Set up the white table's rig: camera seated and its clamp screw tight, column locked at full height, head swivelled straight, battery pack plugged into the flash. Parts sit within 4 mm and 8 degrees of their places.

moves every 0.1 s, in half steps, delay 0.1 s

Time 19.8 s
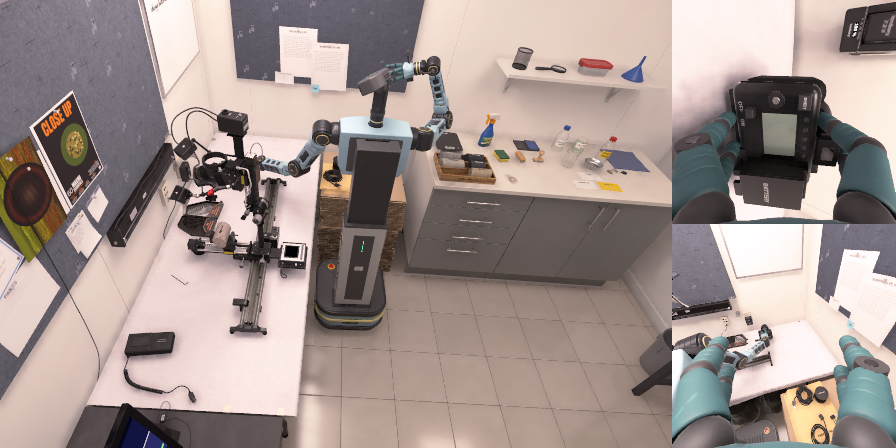C543 R577688722409534522526507596112t519434631i519566631m481566631r481434631e657738714 L371847715408540502460408500082t519540631i519442632m481441632r481565630e476795669

R504450495e500452500 L503442498i500572484m500572485r500424489e500454500
R510438494e498440501 L505422497e503448498
R514432492e497434502 L507412496t500464489r500424487e505446497
R512436493e497438502 L510410497e507448496
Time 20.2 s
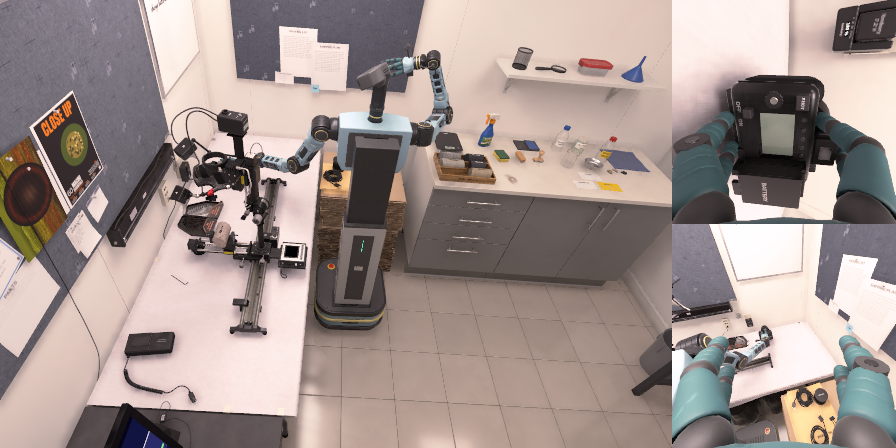C543 R576679722409534522526507596112t519434631i519566631m481566631r481434631e657729714 L370841715409542502458409501082t519538631i519440631m481439632r481563630e477788669

R509442495e497442502 L509420495e503448498
R505446497e497446502 L505428497e501446497
R505446497e498446501 L504432495e499446498
R507446496e498448501 L505432497e497446499
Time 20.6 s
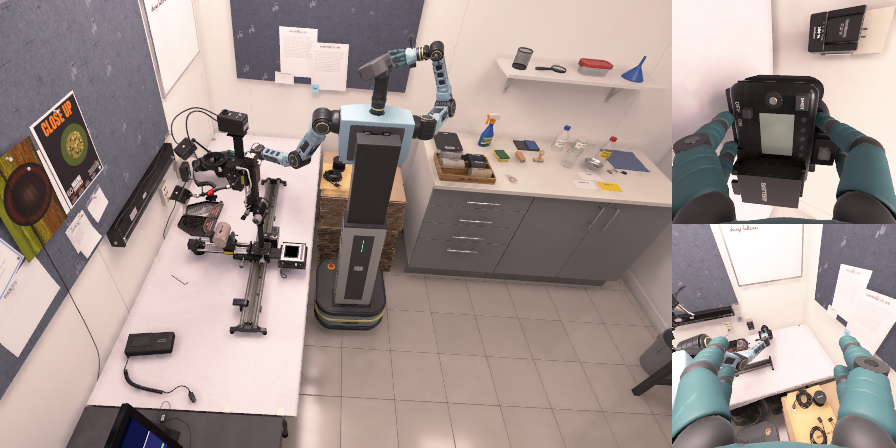C543 R576669722409534522526507596112t519434631i519566631m481566631r481434631e657719714 L371829715409542502458409501082t519538631i519439631m481439631r481563631e477779668

R509446495e498448501 L507434496e499446498
R510446494e498448501 L509434495502500511500e499446498
R509448495e498448501 L507434496e497444499
R509446495e498446501 L507432496502500511500e498444501
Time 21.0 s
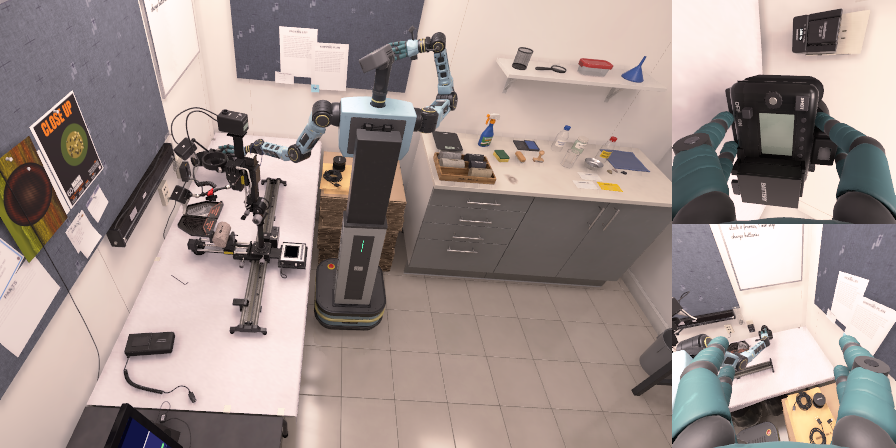C543 R576660722409534522526507596112t519434631i519566631m481566631r481434631e657710714 L371820715409541502459409501082t519538631i519439631m481439631r481563631e477770668

R507448496e498448501 L507434496e498444501
R509454495e500454500 L507442496e496442500
R509466495e500466500 L507454496502500508500e494452501
Le490468503
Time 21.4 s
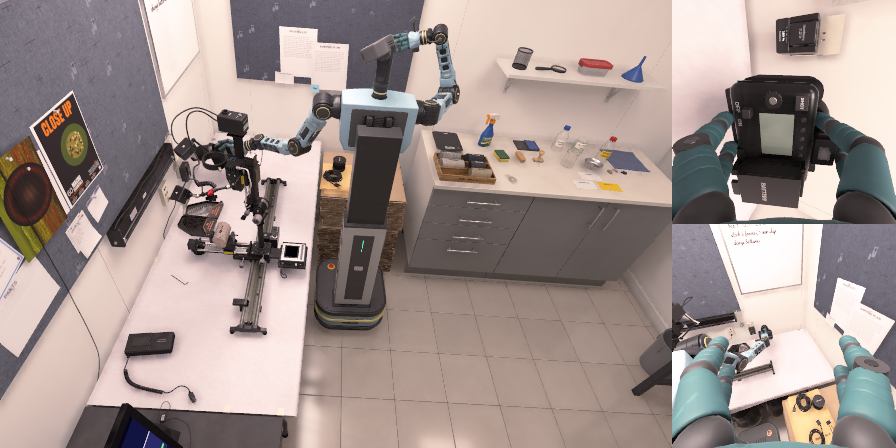C543 R576652722409534522526507596112t519434631i519566631m481566631r481434631e658703714 L371812715408540502460408501082t519538631i519439631m481439631r481563631e477760669

R509492495
hold
hold
hold
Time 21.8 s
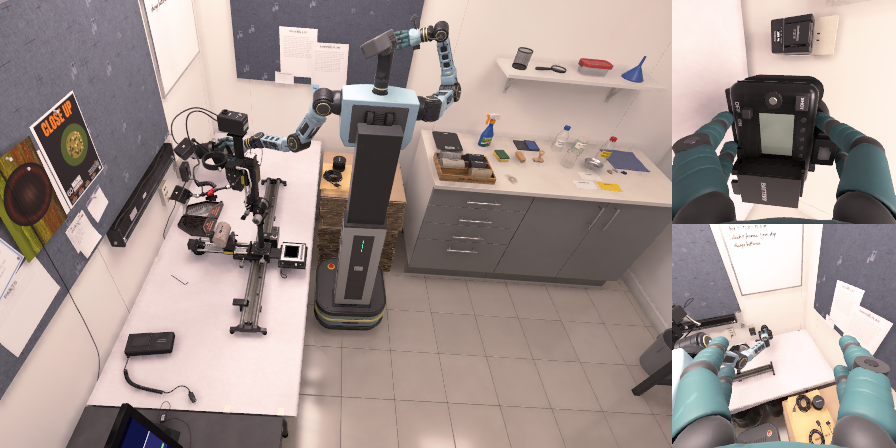C543 R576651722409534522526507596112t519434631i519566631m481566631r481434631e658702713 L371811716408540502460408500082t519538631i519439631m481439631r481563631e476759669

Lr500426488
hold
L514480501501498506500
L524474509501496502500
L543464525502492496500
L564452543503488489500
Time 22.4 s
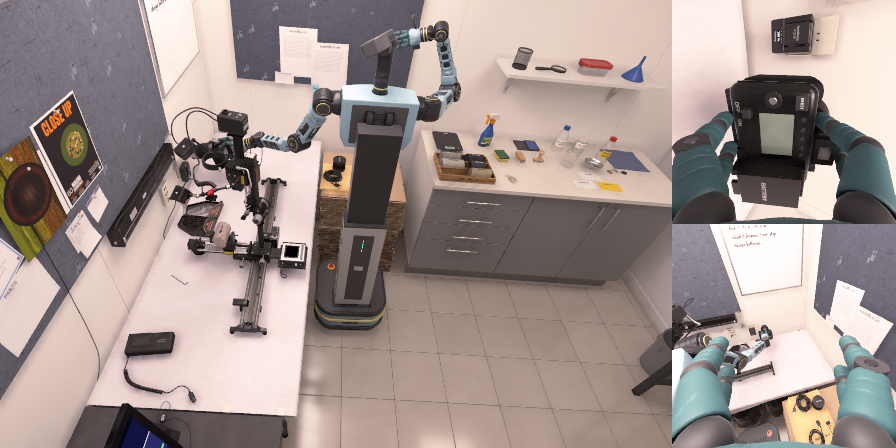C543 R576651722409534522526507596112t519434631i519566631m481566631r481434631e658702713 L372810716409541501459409500082t519538631i519439631m481439631r481563631e479759670

L579442558504484484500e544504546
L589436566505482481500e542498559
L593430570505482478500e539490565
L594430572505482478500
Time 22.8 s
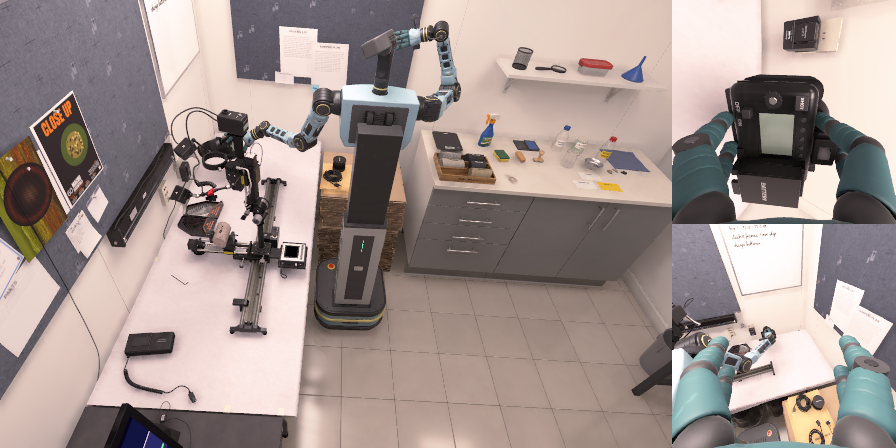C543 R576651722409534522526507596112t519434631i519566631m481566631r481434631e658702714 L384803726415553493447415495082t519538631i519439631m481439631r481563631e487759678

L592432571505482478500
L591436569504482479500
L578442560504486484500
L563452546503488489500
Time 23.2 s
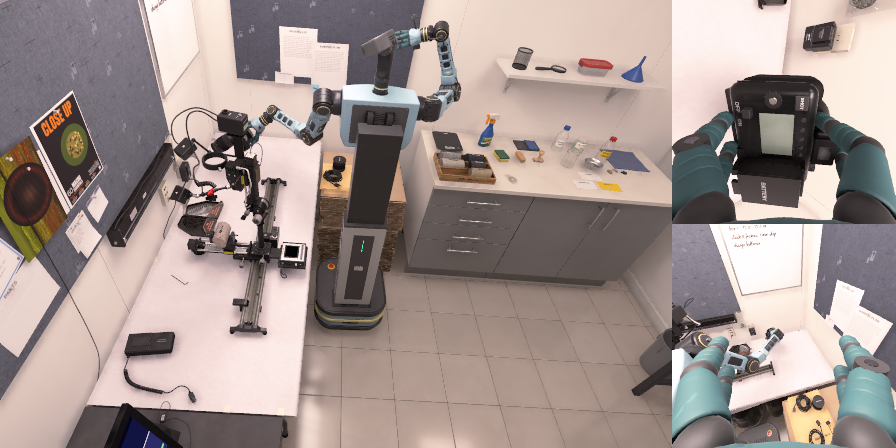C543 R576651722409534522526507596112t519434631i519566631m481566631r481434631e658702714 L399794738426566486435425487082t519538631i519439631m481439631r481563631e493755690

L541466529501492495500
hold
hold
L508486498501500506500
